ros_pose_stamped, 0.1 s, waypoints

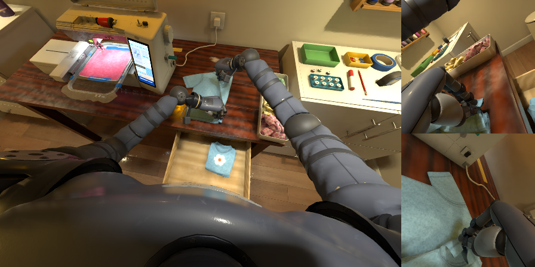R 686 16 267, 20 0 -98, 53 84 11, 0, tips 13 46 124, 22 46 124, 3 52 127, -13 46 122, -27 49 109. L 463 -13 245, 8 -38 -92, -20 90 -39, 0, tips 15 -40 124, 21 -51 126, 6 -51 125, -13 -47 122, -28 -49 109. Base. Camera 110 12 802, 41 8 -91, 19 -98 0
right_pose: {position: {x: 0.6863, y: 0.0163, z: 0.2673}, orientation: {x: 0.280, y: 0.955, z: 0.028, w: 0.098}}
right_gripper: {position: 0.0000}
right_thumb: {thumb_x: 0.0127, thumb_y: 0.0455, thumb_z: 0.1238}
right_index: {index_x: 0.0215, index_y: 0.0462, index_z: 0.1243}
right_middle: {middle_x: 0.0031, middle_y: 0.0522, middle_z: 0.1275}
right_ring: {ring_x: -0.0127, ring_y: 0.0464, ring_z: 0.1219}
right_little: {little_x: -0.0275, little_y: 0.0487, little_z: 0.1090}
left_pose: {position: {x: 0.4634, y: -0.0134, z: 0.2448}, orientation: {x: -0.106, y: 0.975, z: -0.196, w: 0.021}}
left_gripper: {position: 0.0000}
left_thumb: {thumb_x: 0.0148, thumb_y: -0.0404, thumb_z: 0.1244}
left_index: {index_x: 0.0215, index_y: -0.0515, index_z: 0.1260}
left_middle: {middle_x: 0.0059, middle_y: -0.0509, middle_z: 0.1252}
left_ring: {ring_x: -0.0126, ring_y: -0.0471, ring_z: 0.1220}
left_little: {little_x: -0.0278, little_y: -0.0494, little_z: 0.1094}
base: {forward: 0.0000, left: 0.0000, turn_left: 0.000}

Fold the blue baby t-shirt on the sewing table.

right_pose: {position: {x: 0.6876, y: 0.0316, z: 0.2472}, orientation: {x: 0.280, y: 0.952, z: 0.035, w: 0.116}}
right_gripper: {position: 0.0008}
right_thumb: {thumb_x: 0.0204, thumb_y: 0.0805, thumb_z: 0.1032}
right_index: {index_x: 0.0182, index_y: 0.0280, index_z: 0.1148}
right_middle: {middle_x: 0.0052, middle_y: 0.0367, middle_z: 0.1193}
right_little: {little_x: -0.0279, little_y: 0.0492, little_z: 0.1088}
left_pose: {position: {x: 0.4638, y: -0.0057, z: 0.2361}, orientation: {x: -0.109, y: 0.965, z: -0.237, w: 0.029}}
left_gripper: {position: 0.0002}
left_thumb: {thumb_x: 0.0205, thumb_y: -0.0773, thumb_z: 0.1038}
left_index: {index_x: 0.0187, index_y: -0.0287, index_z: 0.1150}
left_middle: {middle_x: 0.0051, middle_y: -0.0403, middle_z: 0.1193}
left_ring: {ring_x: -0.0125, ring_y: -0.0470, ring_z: 0.1220}
left_little: {little_x: -0.0277, little_y: -0.0494, little_z: 0.1094}
base: {forward: 0.0007, left: 0.0000, turn_left: 0.000}
